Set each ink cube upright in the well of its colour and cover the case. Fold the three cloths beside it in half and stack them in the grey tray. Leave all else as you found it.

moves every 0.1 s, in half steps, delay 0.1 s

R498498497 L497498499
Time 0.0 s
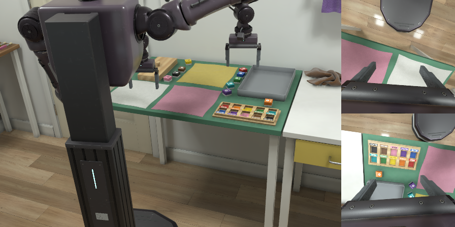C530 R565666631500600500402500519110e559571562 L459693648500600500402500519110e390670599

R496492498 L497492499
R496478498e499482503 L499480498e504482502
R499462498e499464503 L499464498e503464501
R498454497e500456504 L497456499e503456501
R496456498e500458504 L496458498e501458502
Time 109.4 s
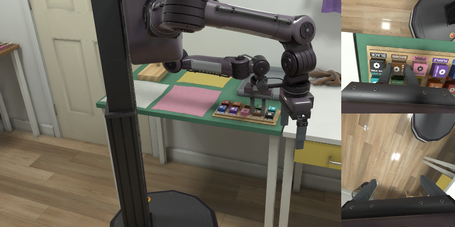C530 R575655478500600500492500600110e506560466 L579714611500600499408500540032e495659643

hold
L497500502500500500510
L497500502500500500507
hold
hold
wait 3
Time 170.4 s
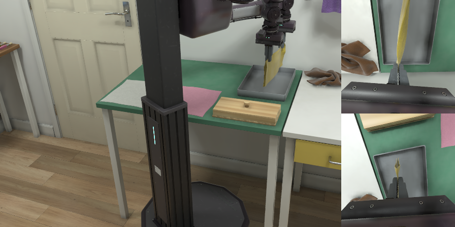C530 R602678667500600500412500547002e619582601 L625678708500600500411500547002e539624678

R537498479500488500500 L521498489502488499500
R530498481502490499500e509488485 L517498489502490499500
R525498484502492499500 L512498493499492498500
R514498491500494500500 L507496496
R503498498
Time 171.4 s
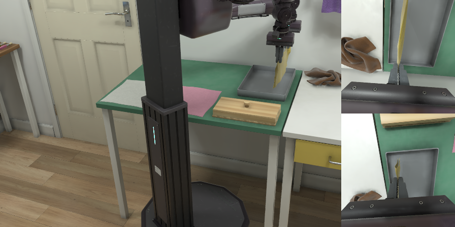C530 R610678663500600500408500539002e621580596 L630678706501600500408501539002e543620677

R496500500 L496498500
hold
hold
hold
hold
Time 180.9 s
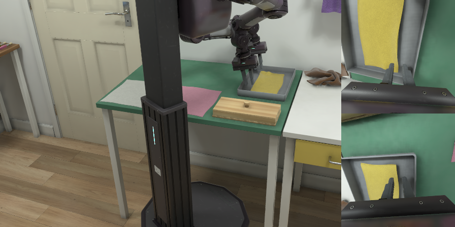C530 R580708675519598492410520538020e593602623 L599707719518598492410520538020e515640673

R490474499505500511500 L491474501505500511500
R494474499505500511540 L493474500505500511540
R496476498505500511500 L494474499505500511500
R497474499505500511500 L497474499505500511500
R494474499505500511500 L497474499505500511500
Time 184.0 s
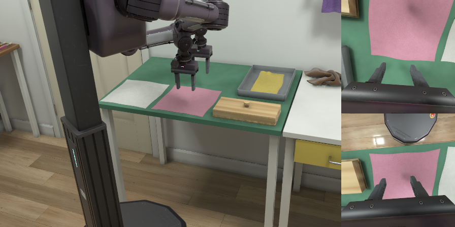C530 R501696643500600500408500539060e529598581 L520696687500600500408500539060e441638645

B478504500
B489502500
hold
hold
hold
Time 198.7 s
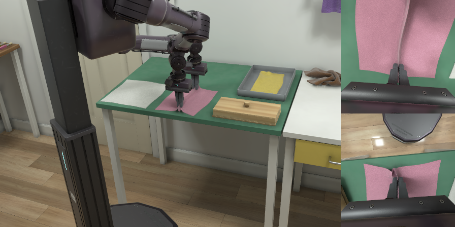C530 R497713642500600500408500540002e517606581 L517713685500600499408500539003e438636646

R498456497 L498456497
R498454497 L498456497
R501456497 L499454498501500502500
R501456497 L499454498
R499456498 L499454498
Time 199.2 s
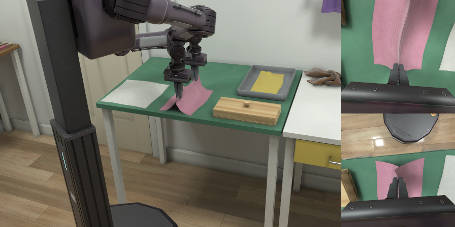C530 R497703642500600500408500540002e521602579 L517702684500600500408500539002e437637644

R498456497500498500500e512474504 L499454498
R498456497 L500456496
R498456497 L500456496
R499456498 L499454498
R500454500e508472505 L499454498
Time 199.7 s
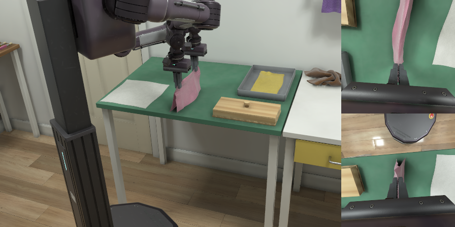C530 R497689642500600500408500539002e525595579 L517689684500600500408500539002e438638642

R500456496e507458512 L499456498
R498456497e510450508 L498456497
R499458498e507456507 L498458497
R498468497e503472505 L499466498
R498478497498500501500 L499476498
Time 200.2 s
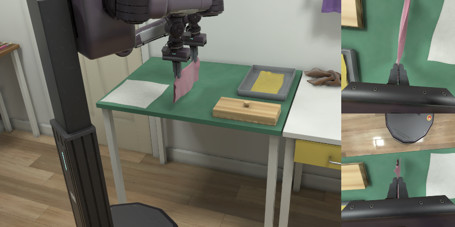C530 R497678642500600500408500539002e528584580 L517678684499600500408500539002e439637641

R499488498
L501496497
hold
L499498498502500499500
hold
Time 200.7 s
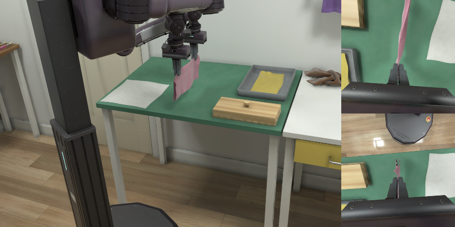C530 R497677642499600499408500539002e528583580 L517676684499600500408500539002e440637641

hold
hold
hold
hold
hold
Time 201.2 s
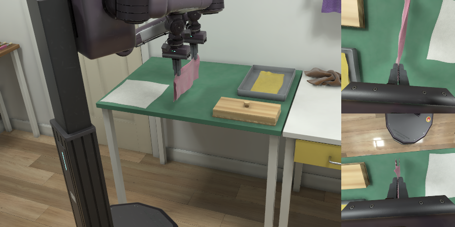C530 R497677642499600499408500539002e528583580 L517677684500600500408500539002e440637641

hold
hold
hold
hold
hold
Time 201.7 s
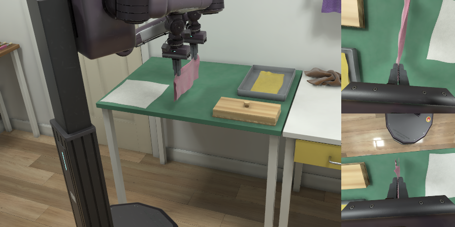C530 R497677642499600499408500539002e528583580 L517677684500600500408500539002e439637641

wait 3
B503500500
B508499500
B514497500
B519496500
B525495500
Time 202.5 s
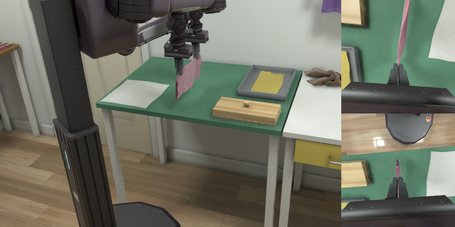C530 R502677644500600499408500539002e533583582 L522676687500600500408500539002e445637643

B530494500
B534493500
B538493500
B541492500
L499500498 B544491500
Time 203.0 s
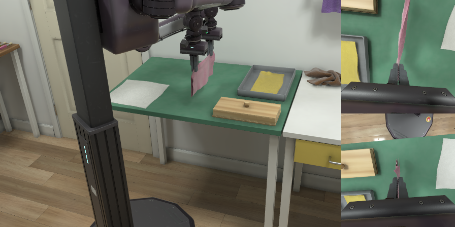C530 R518677651499600499408500539002e546583588 L538676694500600500408500539002e459637649

B546491500
B548491500
B548491500
B548491500
B547491500
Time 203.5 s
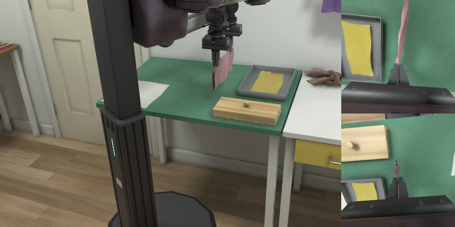C530 R543677662499600499408500539002e570583599 L563677704500600500408500539002e482637659

B546491500
B543491499
B540492499
B537493500
B533494500
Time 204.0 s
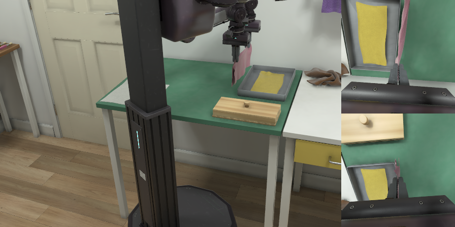C530 R567677672499600499408500539002e597583610 L587677715500600500408500539002e509637671

B528494500
R498498497 B523495500
B518497500
B512498500
B506499500
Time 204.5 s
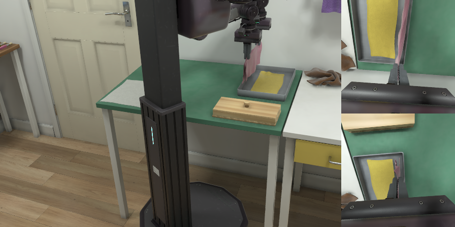C530 R578677676499600499408500539002e607583615 L598677719500600500408500539002e519637675

hold
hold
hold
hold
hold
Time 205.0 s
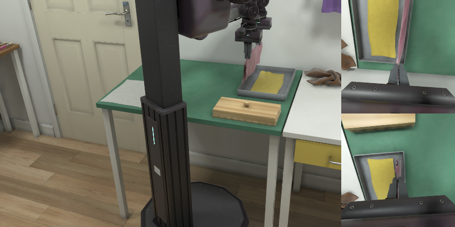C530 R578677677500600499408500539002e609583615 L598677719500600500408500539002e520637676

hold
hold
hold
hold
L498498497
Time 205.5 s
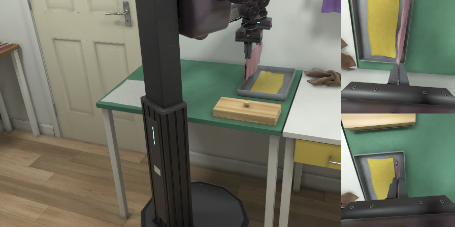C530 R578677677499600499408500539002e609583615 L598677720500600500408500539002e521637676

hold
hold
hold
R507498493 L506498494
R517498489 L515498490
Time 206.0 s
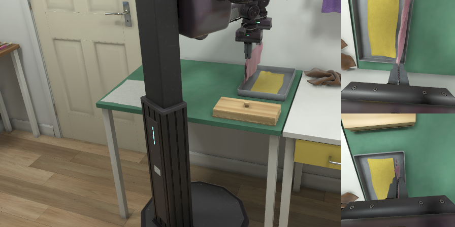C530 R579677677499600499408500539002e609583615 L599677719500600500408500539002e521637676

R525498487 L525498487
R528498485 L530498484
R533498481 L533498481
R538498481 L536498482
R539500480 L538498481
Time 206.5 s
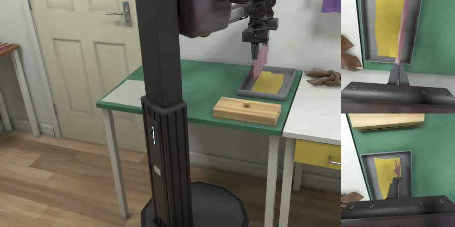C530 R587677673499600499408500539002e612582611 L606677716500600500408499539002e525634677

R539500480 L538498481
R539498480 L538498481
R539498480 L538498481
R537498479 L537498479
R537498479 L537496479
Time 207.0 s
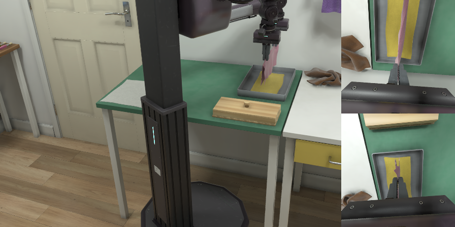C530 R598677668499600499408500539002e617581604 L618677711499600500408499539002e532629679

R539498480e511492479 L536496482
R538500481502500499500e510490482 L536498482
R534500483 L534498483499500498500
R530498484 L528498485
R520498490 L519498488
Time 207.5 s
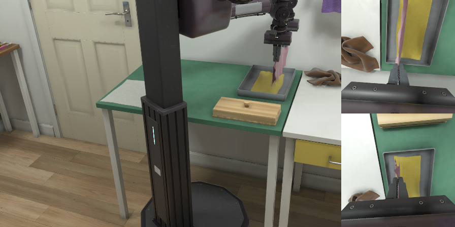C530 R609677664500600500408499539002e620579597 L628677707500600500408500539002e541621679

R508498495 L507498493
R501498497
L496498500
L496498500
hold
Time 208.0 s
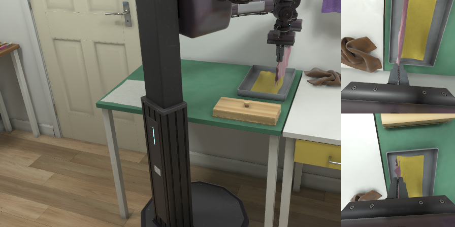C530 R611677663500600500408500539002e621579595 L630677706500600500408500539002e543618679

hold
hold
R496498500
L493496500
hold
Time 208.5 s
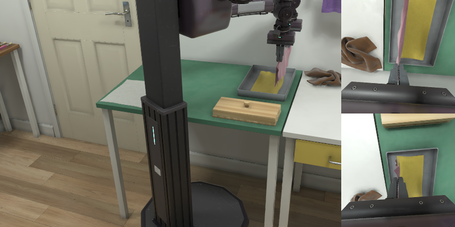C530 R611677663500600500408500539002e621579596 L630677706500600500408500539002e543619679

R497500499
hold
hold
R497498499
hold
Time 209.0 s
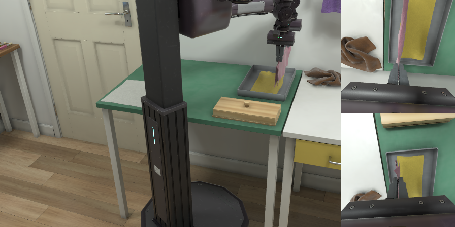C530 R611677663500600500408500539002e621579596 L630677706500600500408500539002e543619679

hold
hold
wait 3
R499506498498500497500 L496506498499500498500
R499512498497500492500 L496514498499500494500
R496518498496500490500 L496518498496500490500
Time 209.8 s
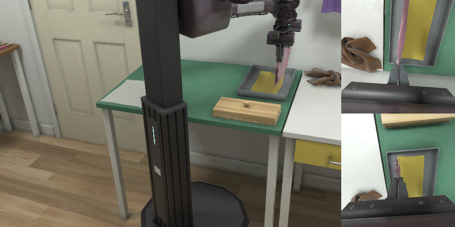C530 R611679663502600499408502539002e620580597 L630679706502600499408502539002e542620679

R498520497495500489500 L497518499496500490500
R498520497495500489500 L496520498496500490500
R500520496495500489500 L496520498495500489500
R498520497496500490500 L495522496495500489500
R496520498496500490500 L496520498496498490500
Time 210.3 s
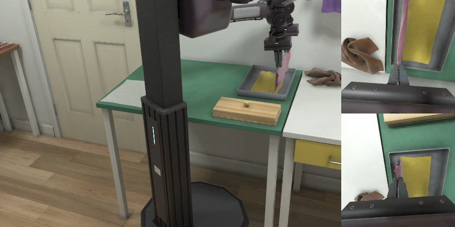C530 R611684662511599495409512539002e618582601 L630684706511599495409512539002e539624677

R493520500495500489500 L493520500496498490500
R491520501495500489500 L489520502495500489500
R488520503495500489500 L488518503495502489500
R486518504496500490500 L485516502496500490500
R484516505497500492500 L483518503497500492500
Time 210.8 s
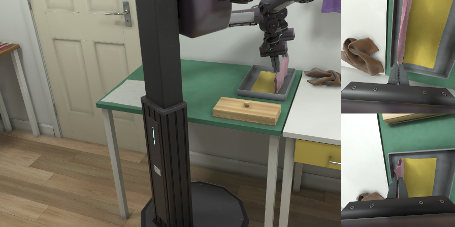C530 R609690663521597491410523538002e614586607 L628690706520598491410522538002e534628675

R483518503497500495500 L482518504499500494500
R480518506 L481518507
R480518506 L479518508
R478518507 L478518507
R478518507 L478516507
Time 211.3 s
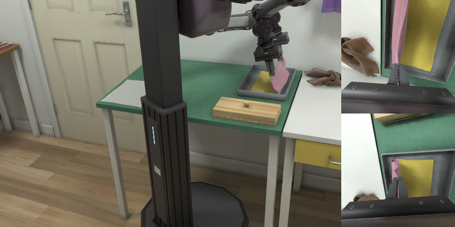C530 R604696665524597490411526538002e608591613 L623696708524597491411525538002e529633674

R479518508 L478516507
R478518507e481510519 L478518507
R478518507 L478518507
R481516507 L478518507
R480516506 L478516507
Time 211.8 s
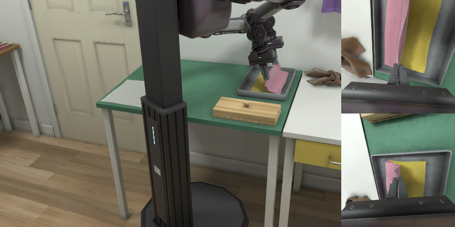C530 R598701667524597490411526538002e604593617 L618701710524597490411525538002e526635674

R478516507 L476516508
R476518508 L476516508
R478518507 L476516508
R478516507 L478514507
R478514507 L478516507
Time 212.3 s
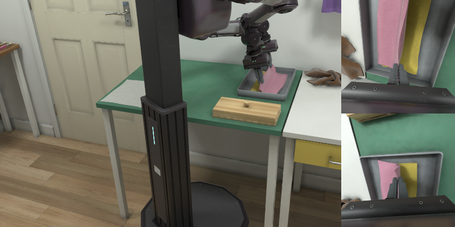C530 R592706670524597490411526538002e598598621 L611706713524597491411525538002e521637673

R478516507 L478516507
R478518507 L478516507
R478516507 L478516507
R480514506 L478516507
R488508503 L488508503
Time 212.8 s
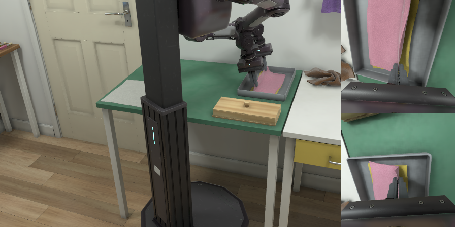C530 R587711673524597490411526538002e592602624 L605711716524597491411525538002e518639673

hold
hold
hold
L499498498
hold
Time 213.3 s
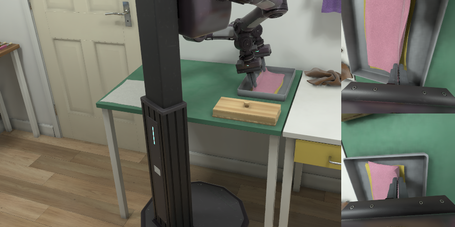C530 R586712673524597490411526538002e591602624 L605712716523597491411525538002e518639673

hold
R501498497 L501498497
hold
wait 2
R500498496500500500518 L498498497500500500518
hold
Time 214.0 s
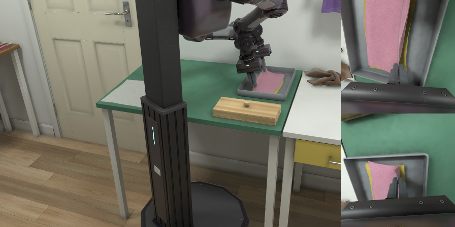C530 R586712673524597490411526538002e592602624 L605712716523597490411525538002e518639673

hold
hold
hold
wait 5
L501496497
hold
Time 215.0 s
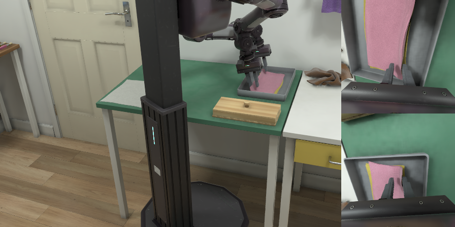C530 R586712673524597490411526538020e592602624 L605712716524597490411525538020e518639673

hold
hold
R493494500 L491494501
R486488504502500499500 L483488503
R479482508 L478484507
R476480508501502502500 L476480508499500503500
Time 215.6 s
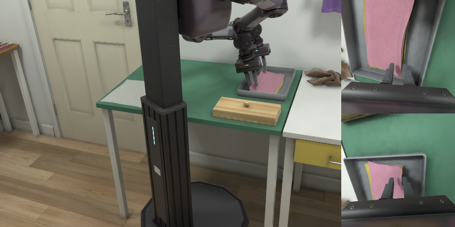C530 R584710674524597490411526538020e591601625 L603710717524597490411525538020e516640672

R478476507503500505500 L478476507501502506500
R482474504505500508500 L482472504504502510500
R487474501504500510500 L485474502505500511500
R488474503505500511500e519482493 L489474502505500511500
R491478501505500511500 L491478501505500511500
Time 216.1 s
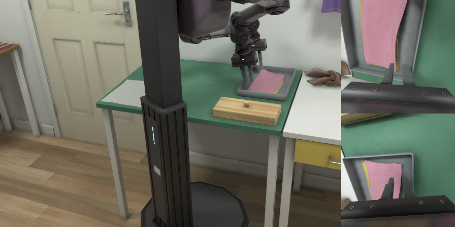C530 R579704676518598493410519539020e595598623 L598704719516598493410518539020e515640673

R494480499505500511539 L494480501506500510540
R496482498505500511500 L496482500505500511500
R497482499506500513500 L497480499505500511500
R497482499506500513500 L496480498505500511500
R496482498505500511500 L494482499505500511500
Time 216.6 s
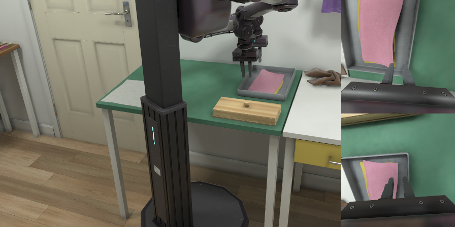C530 R578699676506600498408507539035e602595618 L597699719506600497408507539020e516639676

R494484499505500508500 L496484500505500508500
R497490499503500505500 L497488499503500505500
R499494498
R499496498501500502500
hold
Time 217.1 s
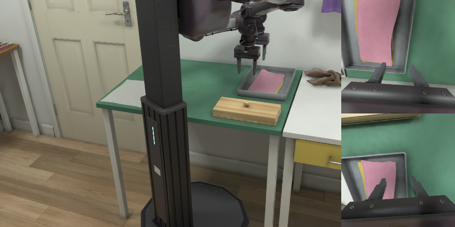C530 R577696677501600500408501539059e605595616 L596696720500600500408500539060e516638677

hold
hold
B494502500
B485505500
R495498496 B474508500
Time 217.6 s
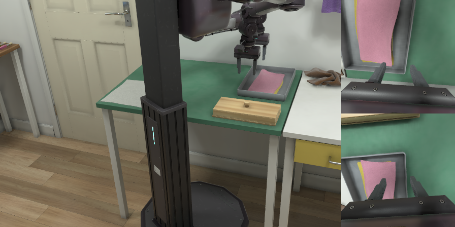C530 R577696677500600501408500539059e604595615 L596696720500600500408500539060e516638677

B464511500
B455513501
B448515501
B443517500
B440519500
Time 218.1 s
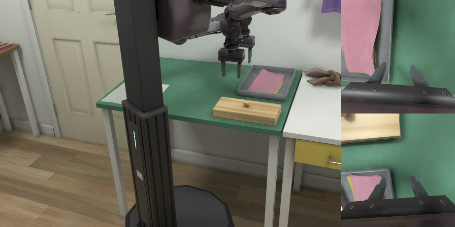C530 R556696670500600501408500539059e583595609 L575696713500600500408501539060e494639670

B438519500
B438519500
B440518500
B444517501
B449515501
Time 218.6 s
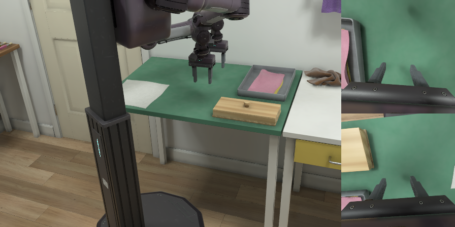C530 R518696658501600501408500539059e543595596 L537696701501600500408501539060e455638658

B456513500
B465511500
B474508500
B484505500
B494502500
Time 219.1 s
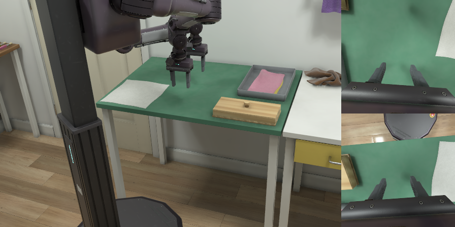C530 R498696652501600501408500539059e525595591 L517696695501600500408501539060e437638652

B495506500
B489514500
B479524500
B471533500
B465540500
